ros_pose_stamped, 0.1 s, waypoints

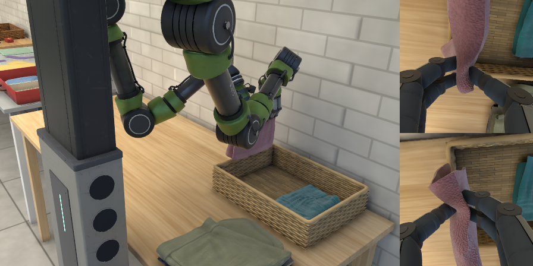R 611 16 252, 11 0 -99, 1 -100 0, 3, tips 0 -19 144, 12 1 147, -12 2 146. L 457 15 250, 11 0 -99, 1 -100 0, 5, tips 0 8 144, 12 -14 146, -12 -14 146. Base. Camera -438 -873 777, 58 71 -41, 78 -62 2
right_pose: {position: {x: 0.6112, y: 0.0159, z: 0.2516}, orientation: {x: -0.999, y: -0.004, z: -0.054, w: 0.002}}
right_gripper: {position: 0.0034}
right_thumb: {thumb_x: 0.0000, thumb_y: -0.0191, thumb_z: 0.1442}
right_index: {index_x: 0.0115, index_y: 0.0011, index_z: 0.1467}
right_middle: {middle_x: -0.0115, middle_y: 0.0018, middle_z: 0.1459}
left_pose: {position: {x: 0.4571, y: 0.0150, z: 0.2505}, orientation: {x: 0.999, y: 0.005, z: 0.053, w: 0.001}}
left_gripper: {position: 0.0046}
left_thumb: {thumb_x: 0.0000, thumb_y: 0.0077, thumb_z: 0.1436}
left_index: {index_x: 0.0115, index_y: -0.0142, index_z: 0.1460}
left_middle: {middle_x: -0.0115, middle_y: -0.0138, middle_z: 0.1462}
base: {forward: 0.0000, left: 0.0000, turn_left: 0.000}

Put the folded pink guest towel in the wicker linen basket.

right_pose: {position: {x: 0.6127, y: 0.0099, z: 0.2471}, orientation: {x: -0.998, y: -0.008, z: -0.055, w: 0.000}}
right_gripper: {position: 0.0009}
right_thumb: {thumb_x: 0.0000, thumb_y: 0.0070, thumb_z: 0.1323}
right_index: {index_x: 0.0115, index_y: -0.0198, index_z: 0.1344}
right_middle: {middle_x: -0.0115, middle_y: -0.0166, middle_z: 0.1353}
left_pose: {position: {x: 0.4582, y: 0.0099, z: 0.2463}, orientation: {x: 0.999, y: 0.005, z: 0.045, w: 0.003}}
left_gripper: {position: 0.0000}
left_thumb: {thumb_x: 0.0000, thumb_y: -0.0152, thumb_z: 0.1303}
left_index: {index_x: 0.0115, index_y: 0.0065, index_z: 0.1364}
left_middle: {middle_x: -0.0115, middle_y: 0.0072, middle_z: 0.1367}
base: {forward: 0.0003, left: -0.0007, turn_left: 0.000}
